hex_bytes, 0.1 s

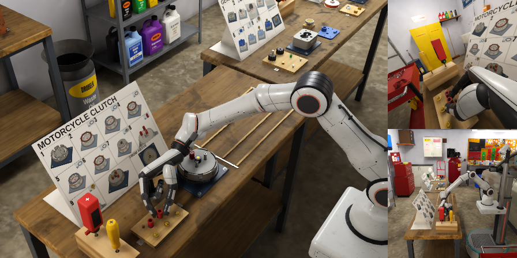R -101 1060 868, 10 61 -78, -99 0 -12, 3, tips 21 49 177, 23 84 178, 9 62 99, -14 58 88, -30 57 79. Base. Camera 1108, 0 65 76, 100 0 0

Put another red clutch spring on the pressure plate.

8607D077E7EA7FF810FFF800800800800800800800800800800800800800800800800800800
